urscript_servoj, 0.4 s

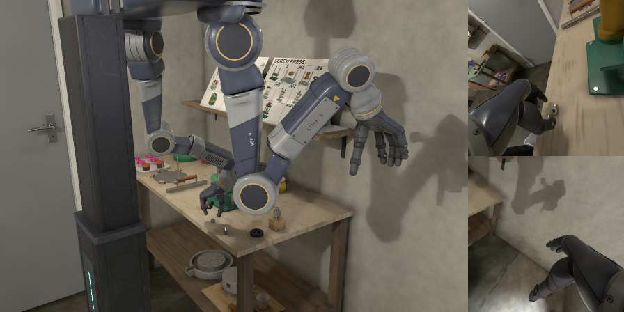R joints 33 13 16 129 26 -114 -33, 341 -356 404, 0 0 -100, 100 0 0, 96, tips 15 -12 123, 21 106 124, 4 106 125, -13 107 122, -28 104 102. L joints 33 20 -56 48 -7 -88 140, 368 317 40, 0 0 -100, 52 -86 0, 23, tips 15 -20 124, 15 -74 125, 6 -44 74, -10 -40 66, -21 -39 59. Torso joints 801. Base. Camera -364 -814 656, 57 77 -28, 80 -60 -1
servoj([0.5751, 0.2303, 0.2790, 2.2505, 0.4518, -1.9831, -0.5729]) # right
rq_move(0) # right
set_thumb([0.015, -0.012, 0.123]) # right
set_index([0.021, 0.106, 0.124]) # right
set_middle([0.004, 0.106, 0.125]) # right
set_ring([-0.013, 0.107, 0.122]) # right
set_little([-0.028, 0.104, 0.102]) # right
servoj([0.5816, 0.3480, -0.9792, 0.8447, -0.1281, -1.5444, 2.4453]) # left
rq_move(193) # left
set_thumb([0.015, -0.020, 0.124]) # left
set_index([0.015, -0.074, 0.125]) # left
set_middle([0.006, -0.044, 0.074]) # left
set_ring([-0.010, -0.040, 0.066]) # left
set_little([-0.021, -0.039, 0.059]) # left
set_torso([0.801])
set_base([0.000, 0.000, 0.0000])

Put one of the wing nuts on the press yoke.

servoj([0.5757, 0.2303, 0.2796, 2.2511, 0.4527, -1.9837, -0.5734]) # right
servoj([0.4962, 0.3832, -0.9550, 0.7097, -0.0778, -1.4616, 2.4921]) # left
rq_move(216) # left
set_thumb([0.015, -0.027, 0.124]) # left
set_index([0.015, -0.068, 0.125]) # left
set_middle([0.006, -0.043, 0.074]) # left
set_base([0.000, 0.000, 0.0001])
